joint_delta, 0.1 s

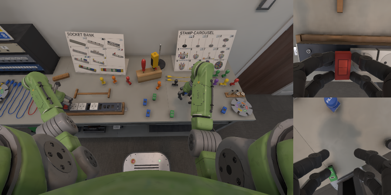R joints 9 -25 77 55 129 136 -119, 466 -257 126, 0 0 -100, -51 -86 0, 39, tips 18 -28 146, 18 27 147, -18 27 147, -18 -28 147. L joints 40 4 63 26 37 -114 87, 455 512 79, 0 0 -100, 0 -100 0, 23, tips 18 21 145, 18 -18 145, -18 -19 145, -18 20 145. Torso joints 745. Base. Camera 100 0 794, 49 -1 -87, -2 -100 0

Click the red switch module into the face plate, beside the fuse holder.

R500500500500500500500499t500501500i500500500m500500500r500500500 L500499511497506489506515t500505502i500490502m500491502r500508502 B500500500
